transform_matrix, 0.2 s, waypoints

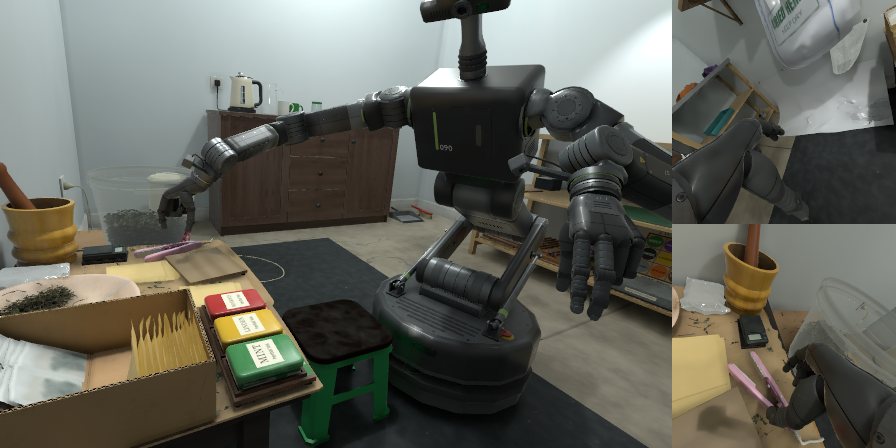R 678 -523 76, 16 11 -98, 46 -89 -2, 37, tips 15 11 124, 15 83 125, 6 44 73, -10 40 66, -21 39 59. L 556 348 185, 16 6 -98, -93 -33 -18, 96, tips 14 13 123, 24 -106 124, 6 -106 126, -10 -40 66, -22 -40 59. Base. Camera 1096 387 379, -73 -62 -28, -66 75 8
right matrix: 0.873 0.461 0.157 0.678 0.449 -0.887 0.107 -0.523 0.189 -0.023 -0.982 0.076; gripper: 0.037; thumb: 0.015 0.011 0.124; index: 0.015 0.083 0.125; middle: 0.006 0.044 0.073; ring: -0.010 0.040 0.066; little: -0.021 0.039 0.059
left matrix: 0.339 -0.926 0.165 0.556 -0.941 -0.334 0.059 0.348 0.000 -0.175 -0.985 0.185; gripper: 0.096; thumb: 0.014 0.013 0.123; index: 0.024 -0.106 0.124; middle: 0.006 -0.106 0.126; ring: -0.010 -0.040 0.066; little: -0.022 -0.040 0.059
base: 0.000 0.000 0.000

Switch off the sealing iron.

right matrix: 0.804 0.586 0.101 0.676 0.574 -0.810 0.122 -0.524 0.153 -0.040 -0.987 0.077; gripper: 0.041; thumb: 0.015 0.008 0.124; index: 0.015 0.085 0.125; middle: 0.006 0.044 0.074; ring: -0.010 0.040 0.067; little: -0.021 0.039 0.060
left matrix: 0.339 -0.926 0.164 0.556 -0.941 -0.334 0.058 0.349 0.001 -0.174 -0.985 0.185; index: 0.024 -0.106 0.125; ring: -0.010 -0.041 0.066
